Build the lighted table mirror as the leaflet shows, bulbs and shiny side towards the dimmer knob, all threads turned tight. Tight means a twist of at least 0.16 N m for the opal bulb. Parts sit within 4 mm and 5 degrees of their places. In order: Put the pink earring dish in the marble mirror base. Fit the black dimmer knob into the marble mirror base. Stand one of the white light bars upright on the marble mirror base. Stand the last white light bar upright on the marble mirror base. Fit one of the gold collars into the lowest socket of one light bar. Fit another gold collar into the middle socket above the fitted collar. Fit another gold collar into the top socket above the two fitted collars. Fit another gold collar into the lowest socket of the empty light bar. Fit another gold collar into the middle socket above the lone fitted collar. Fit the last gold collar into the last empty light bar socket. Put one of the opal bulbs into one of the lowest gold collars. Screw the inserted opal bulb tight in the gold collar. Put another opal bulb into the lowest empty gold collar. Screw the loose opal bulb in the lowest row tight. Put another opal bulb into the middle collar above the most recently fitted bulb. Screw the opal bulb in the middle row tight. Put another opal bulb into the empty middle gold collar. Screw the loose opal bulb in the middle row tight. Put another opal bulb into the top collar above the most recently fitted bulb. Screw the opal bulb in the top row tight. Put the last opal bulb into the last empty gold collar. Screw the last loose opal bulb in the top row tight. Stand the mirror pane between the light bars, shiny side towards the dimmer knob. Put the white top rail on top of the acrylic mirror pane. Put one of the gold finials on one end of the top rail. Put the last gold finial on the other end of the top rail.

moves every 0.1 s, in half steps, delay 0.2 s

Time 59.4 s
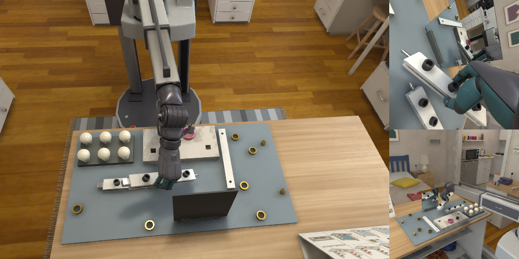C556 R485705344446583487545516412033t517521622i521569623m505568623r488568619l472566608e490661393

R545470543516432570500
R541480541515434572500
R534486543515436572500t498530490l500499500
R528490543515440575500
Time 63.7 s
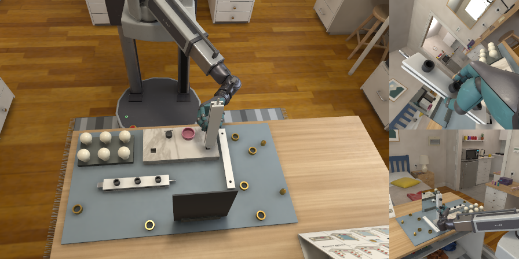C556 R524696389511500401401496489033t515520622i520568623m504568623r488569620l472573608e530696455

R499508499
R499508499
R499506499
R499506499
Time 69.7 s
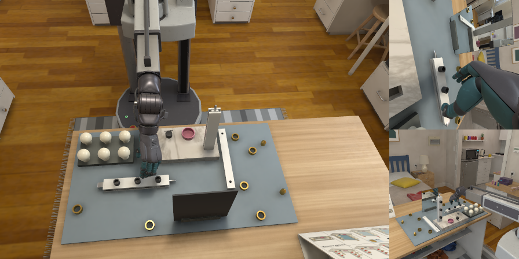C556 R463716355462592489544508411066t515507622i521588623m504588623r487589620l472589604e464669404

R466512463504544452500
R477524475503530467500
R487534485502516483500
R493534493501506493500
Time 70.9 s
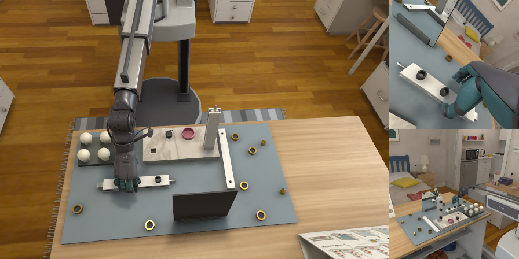C556 R457726347500600501510501401065t515507622i521587623m504587623r487588620l472591604e450678394

R499548499t500503500i500494500m500495500r500496500
R500532497i500494500m500495500r500496500l500497501
Rt500503500i500495500m500495500r500496500
Ri500495500m500495500r500495500l500499500
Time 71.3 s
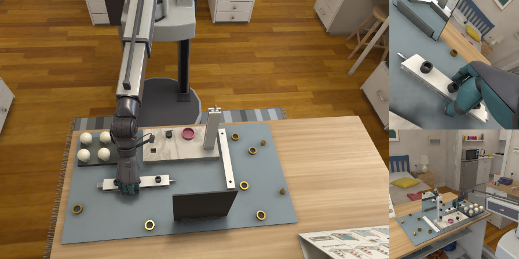C556 R457735347499600500510500401053t515511622i521579623m504580623r487583620l472588605e451685395

Rt500503500i500495500m500494500r500495500l500498501
Rt500503500i500495500m500494500r500495500l500499500
Rt500504500i500495500m500494500r500495500
Rt500504500i500495500m500494500r500494500l501497501
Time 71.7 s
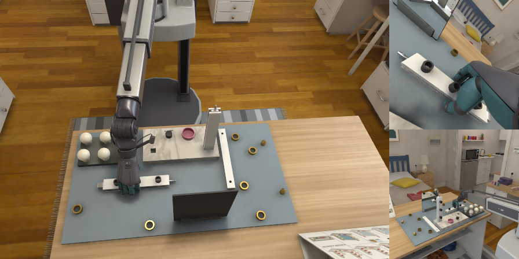C556 R457736347499600500510500401043t515515622i521573623m504573623r487577620l472586605e451686395

Ri500495500m500494500r500494500l501496501
R499504499t500503500i501500500m500499500r500494500l500496501
Rt500505499i500497499m500498499r500493500l500494501
Rt501517496i500491498m500495498r500494500l500492501
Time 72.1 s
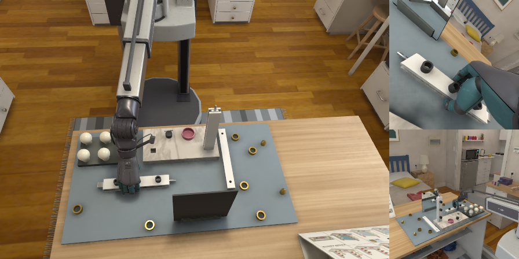C556 R457735347499600500510500401037t515517622i521569623m504569624r487570620l473583606e451685395

Rt502528492i499485497m500492497r500495499l500490501
Rt503530490i499485496m500492497r501493498l500490501
Rt502531490i499484496m501491497l500489501
R499500499l500492500
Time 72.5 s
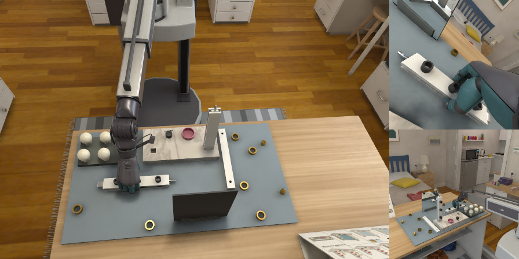C556 R457736347499600500510500401033t515519622i521567623m504567622r487567620l472572608e451686395

R499484499
R500462497499500499500i500484496
R507442498488504492500
R514430502477508484500i500483496l501500500
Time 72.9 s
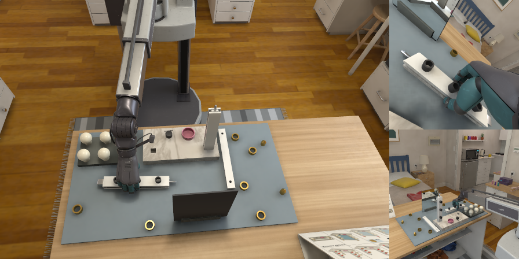C556 R457732347500600499510499401033t517519622i520567623m504567622r488566620l472565608e451682395

R519432507464514474500
R521438507455520466500
R524438509451528456500
R526432511449534449500
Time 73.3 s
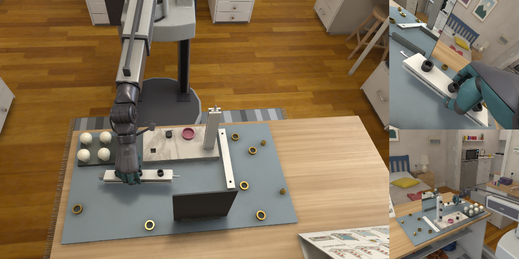C556 R462717347516595474498474404033t517519622i521567623m504566622r488566620l473566608e451678408

R524430512450536442500
R524428512452538435500t499531490m500493498r500495499
R522436512456540433500
R516446512462540436500
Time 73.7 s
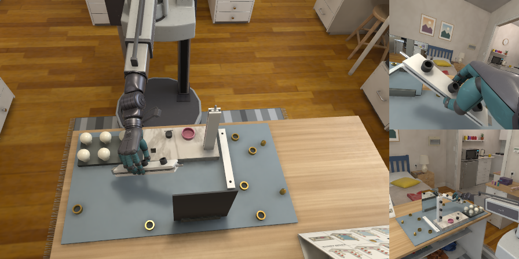C556 R468700349539565435457451424033t516519622i521567623m504566622r488566620l473566608e457682423

R512458511472536443500
R509470508478530451500
R507482504484522465500
R506490500489514476500
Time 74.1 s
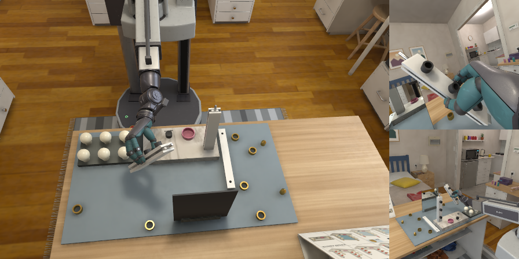C556 R471689351539530413421463452033t515519622i521567623m504567623r487567620l473566608e468685428

R501494499
R500498497500502497500
R499502499500500500500
hold
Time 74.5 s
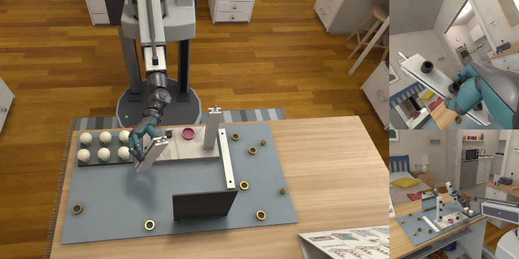C556 R472687351536522409414470459033t515519622i521567623m504567623r487567620l472567608e472686428

hold
B499500500
B491499500
B476498500
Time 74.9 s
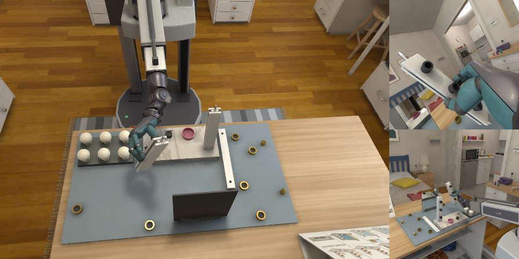C556 R472687352536521409414470459033t515519622i521567623m504567623r487567620l472567608e472686429

B461497500
Rt502531490i500485496r501493498l499499500 B452497500
R499500499 B450497500
B455497500
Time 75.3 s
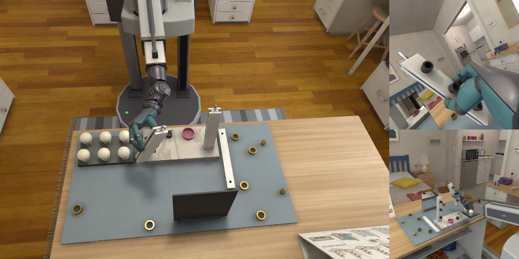C556 R470686367536521409414470459033t515519622i521567623m504567623r487567620l472567608e470686444

B466498500
B483499500
hold
hold
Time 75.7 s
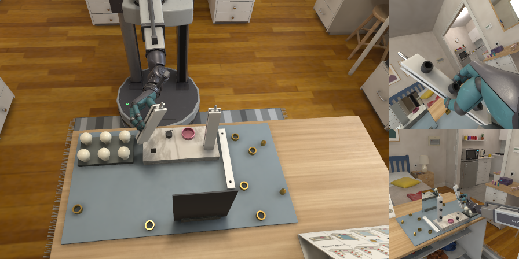C556 R469686382536521409414470459033t515519622i521566623m504567623r488567620l472567608e469686457

hold
hold
hold
hold
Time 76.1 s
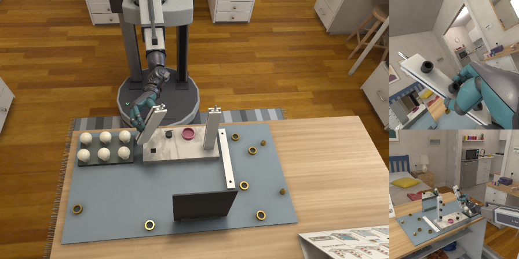C556 R469687381536521409414470458033t515519622i521566623m504567623r488567620l472567608e469686458

hold
R500494500488522475500m500493498l501498500
R502488504478542454500
R503500506480542457500
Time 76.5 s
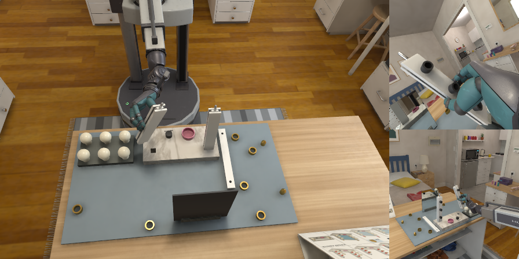C556 R469686381532516407410475465033t515519622i522566623m504567623r488567620l472567608e472686457

R503516506489532468500
R500526503495518482500l500497500
R499532499
R499532499499502499500
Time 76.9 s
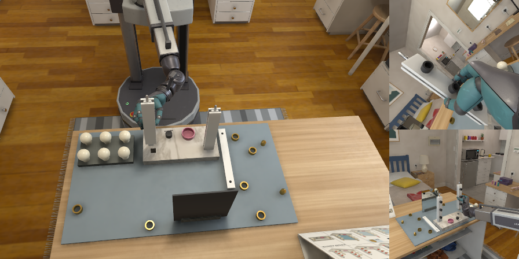C556 R469687382511501401401496489033t515519622i522567623m504567623r488567620l472566608e484689454

R499528499
R499522499
R499520499
R499514499
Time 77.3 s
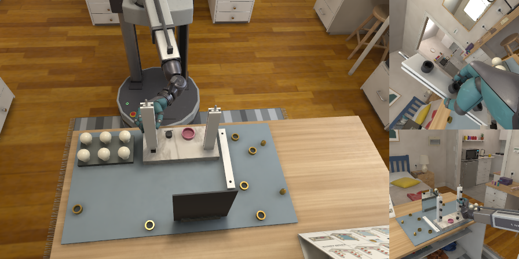C556 R469693382510500401401496490033t515519622i521567623m504566623r488567620l472566608e484694454

hold
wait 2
R498502496
R498504496
R500506497
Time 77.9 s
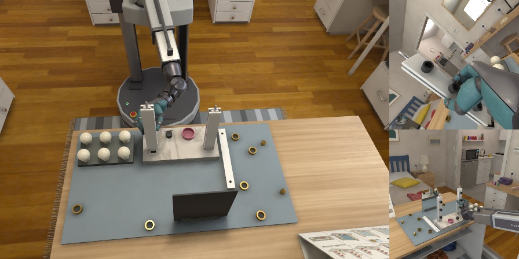C556 R469694382510500401401496490033t515519622i521567623m504566623r488567620l472566608e484696454

R499508499
hold
R497506497
hold
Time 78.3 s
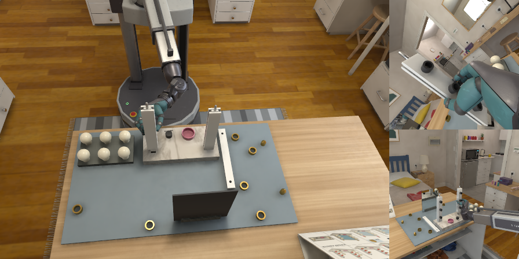C556 R469695382510500401401496490033t515519622i521567623m504566623r488567620l472566608e484696454

hold
Rt503531489m500494498l502498500
hold
R500502497
R500504497
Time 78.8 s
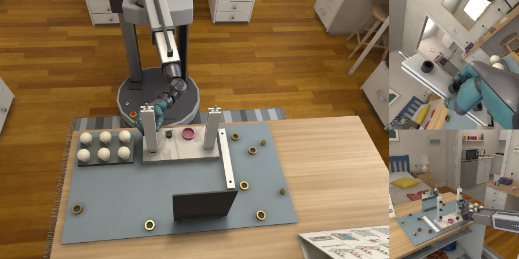C556 R469696382510500401401496490033t516519622i522567623m503567623r488567620l473566608e484697453

R499506499
R499508499
R499508499i499484496m501494499l499499500
R499508499
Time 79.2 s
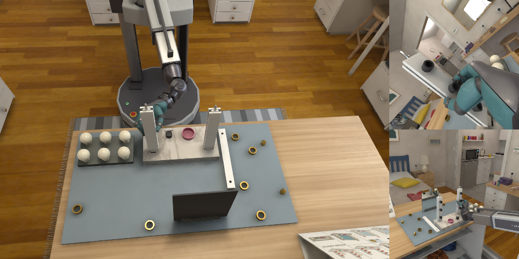C556 R469696382510500401401496490033t516519622i522567623m503567623r488566620l473566608e484697453

R499508499
R499508499
R500508497
Rt500530490m500493498l501499500
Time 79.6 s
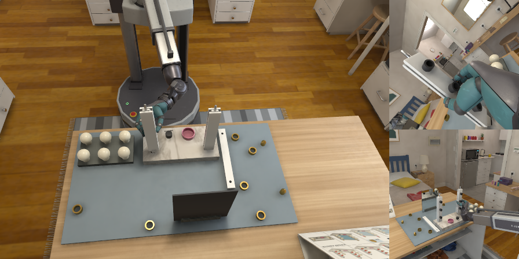C556 R469697382510500401401496490033t517520622i521568623m504567623r488567620l472566608e484698453

hold
R499506499
Rt498530490i499482496l500499500
hold
hold
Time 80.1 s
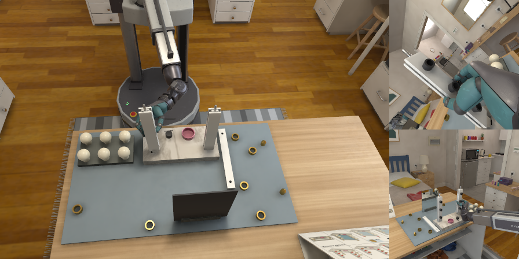C556 R469697382510500401401496490033t518520622i521568623m504567623r488566620l473565608e484698453

R500502497
R500498497
R499496499
R499492499
R499490499
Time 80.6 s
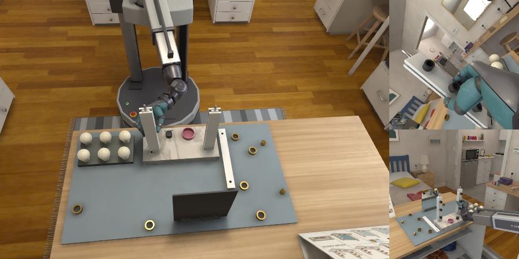C556 R469697382510500401401496490033t516519622i520567623m504567623r488566620l472565608e484698453

R499494499
R497496497
hold
hold
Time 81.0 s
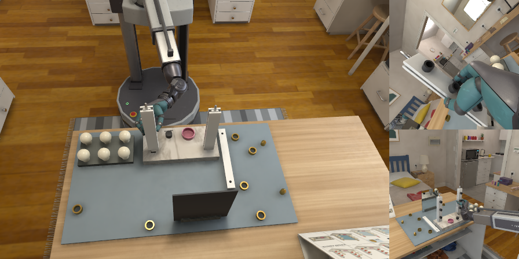C556 R469695382510500401401496490033t515519622i520567623m504567623r488566620l472566608e484696453

R499502499
Rt499530490
hold
R499504499
R496506499
R496508499
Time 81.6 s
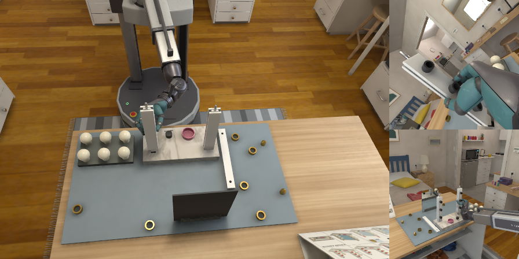C556 R469695382510500401401496490033t514519622i520567623m504567623r488567620l472566608e484696453

R496508499
R496508499
R496508499
R499510499
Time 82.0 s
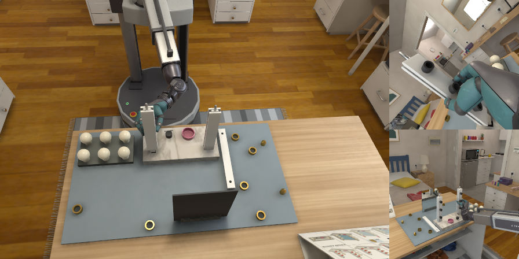C556 R468696382510500401401496490033t514519622i520567623m504567623r488567620l472566608e484697454

R499510499
hold
R497508497t501530490i500484496m501494498r500494498l499499500
hold
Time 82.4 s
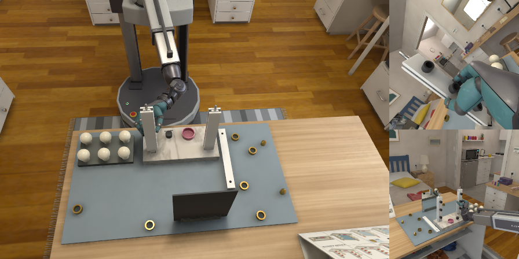C556 R468698382510500401401496490033t514519622i520567623m504566623r488567620l472566608e484698454

hold
hold
R500502497
R501504499501502501500
R500510500
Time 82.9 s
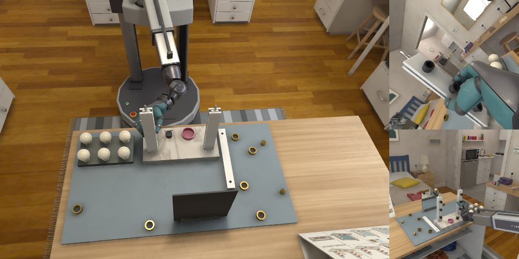C556 R468698382510500401401496490033t514519622i521567623m504567623r487567620l471566608e484699454

R500514500500502500500
R500514500500502500500
R500514500
R499514499
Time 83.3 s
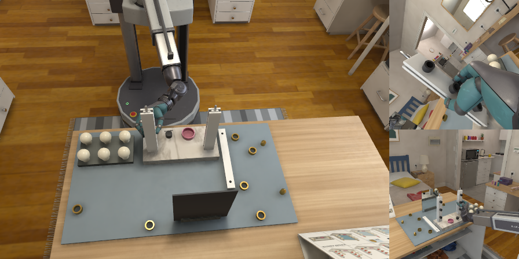C556 R469700382509500400400496491033t514519622i521567623m504567623r487567620l471566608e485701453

R499512499
R499508499
R499506499
hold
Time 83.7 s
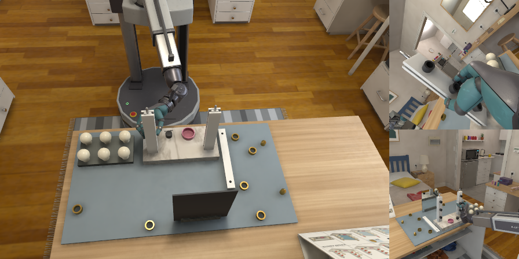C556 R469702382509500400400496491033t514519622i521567623m504567623r487567620l471566608e485702453

hold
R500506497t501523493i500488497m500495498r500496499l500501500
Rt500508498i500496499m500498499r500499500l500499500
Rt500499500i499500500m500501500r500501500l500501500
Ri500501500
Rt499499500m500501500r500501500l500501500
R499504499m500501500r500501500l500502500
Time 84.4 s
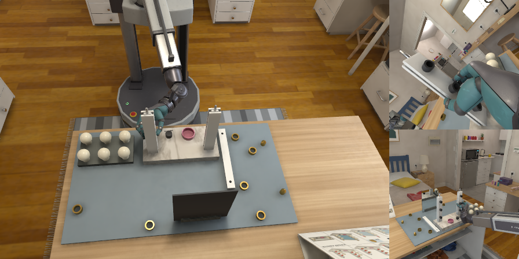C556 R469702382509501400400496491036t516517622i521569623m504568624r487568620l472567608e485703453

Rt499498500i500502500m500503500r500503500l500503500
Rt500495500i500508500m500508500r500508500l501505499
Rt500494500i500512500m500511500r500511500l501510499
Rm500509499r500510499l500512498
Rt500499500
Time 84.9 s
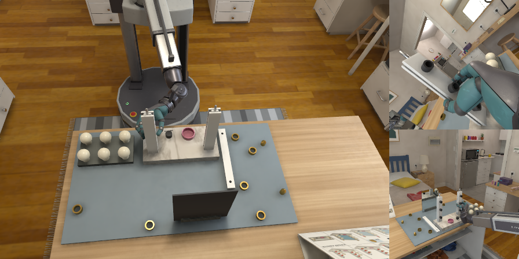C556 R469703382509501400400496491046t515513622i521574623m504574624r487574620l472571608e485703453

Rt500502500i500501499l500506499
Rt500503500
hold
hold
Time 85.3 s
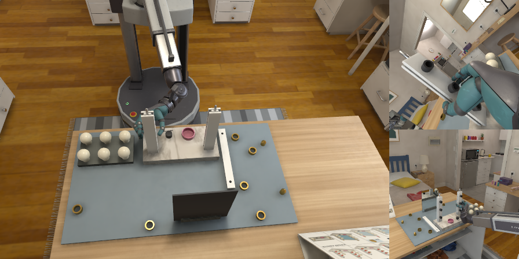C556 R469703382509501400400496491054t515512622i521581623m504581623r487582619l472583606e485703453

Rt500501500
Ri500500501
R497504503t500498500i500502501m500503500r501502500l500502500
R498504517t500497500i500503500r501503500
R497502533i500502500
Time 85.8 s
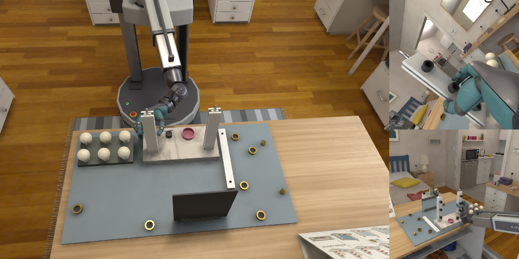C556 R469703383509501400400496491053t515514622i521582623m504582623r487582619l473584606e485703454

R496502548
R494502552
R501502542501502501500
R505504527503502503500
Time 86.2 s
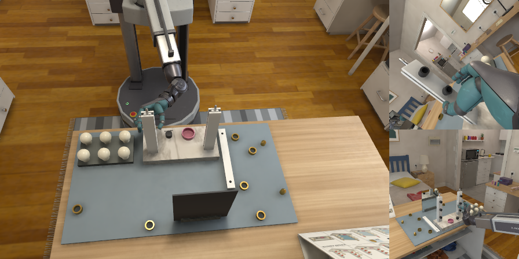C556 R468703393509501400400496491058t515511622i521584623m504584623r488585619l473585605e484702463

R503504511
hold
hold
hold
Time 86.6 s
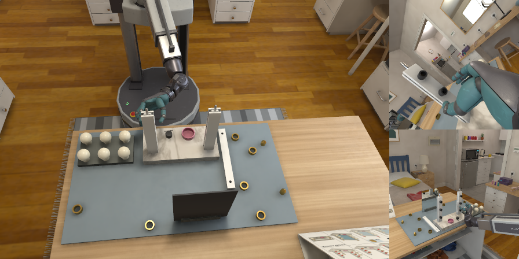C556 R469703396508502400400494492058t515511622i521584623m504584623r488585619l473585605e485701467

Rt500499500i500502499m500501500
Rt500494501i501507499m500505501r500492499l500498501
Rt500486501i502514498m501512501r500471491l502482501
Rt500482500i502516497m502517500r502457476l505462492
Rt500485499i502512497m502516499r503461467l508455474
Rr503477473l507468468
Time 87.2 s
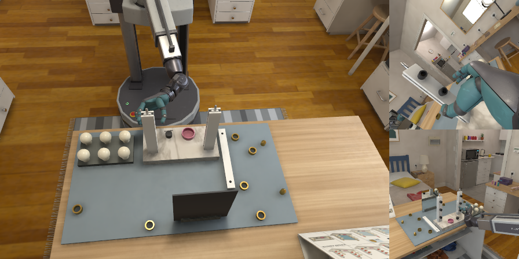C556 R469703396508502400400494492083t514498623i523597621m505595624r488556610l474566606e485701467

Rl505485477
Rr500497495l502496487
Rt501501500i500499500m500499500r500497494l502498493
R511506503507502504500t501505500i500496501m500495500
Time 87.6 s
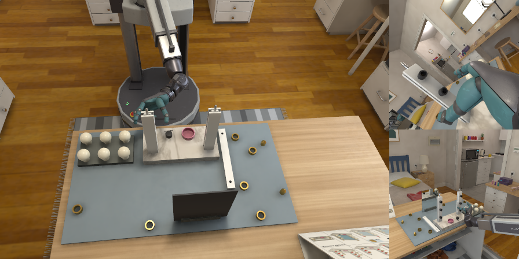C556 R469703396508502400400494492093t514490622i524603619m506605623r491534584l481533575e485701467

R530506512516502509500t500508500i500493502m500492500
R557508518527502515500t500510500i500491502m500490500
R578510522536500520500t500511500i500494502m500489500
R600512523546496527500t500511500i500494501m500489500
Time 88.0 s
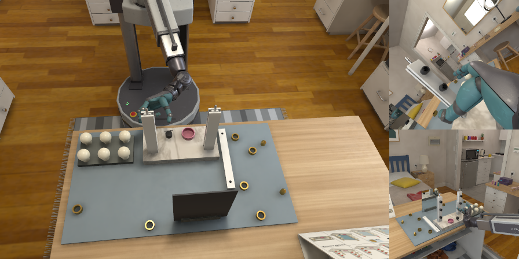C556 R476704399506514401401489493084t515498622i524596621m506597623r491531579l482532570e491699469

R614514523555492533500t500510500i500493501m500495500
R619516520557486532500t500502500i500491501m500495500
R619516520559482531500t500501500m500496500
R621518521562478531500
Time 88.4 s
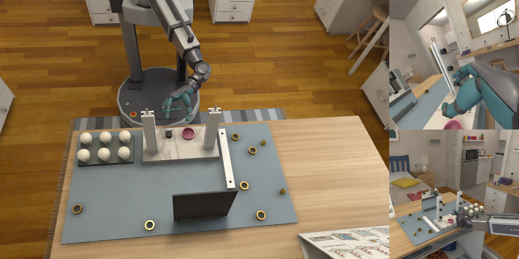C556 R499707405503550413406472480064t515509622i524587623m506588623r491531579l482532570e510690472

R622518519563474532500t500502500
R618520510563466529500t499500500
R616520497563458527500t500509499i499495500m500495499r501499497l500500499
R607520483561456522500t500501500i499500500m500500501r500500499l500501500
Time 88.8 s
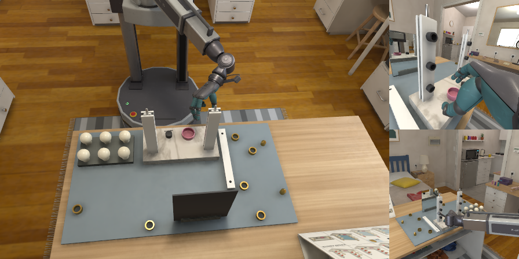C556 R526712410501584445421467449060t515509622i524584623m506584623r491531579l482532570e529680469

R591518471554458516500i500502500m500501500r500500499
R578518461548458507500t500497500i501503500
R565518457544460503500t500499500m500501500l500500501
R546524463533472501500
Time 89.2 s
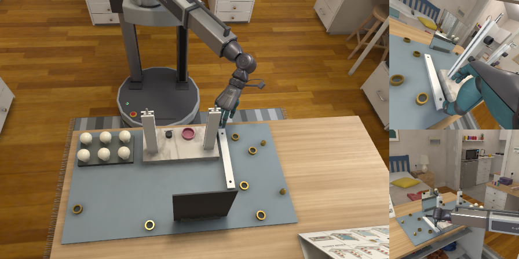C556 R547716407500599483446486417058t515511622i524584623m506584623r491531578l482533570e543673455

R526536475518484498500
R510538487507492498500
R501532493
R498520496
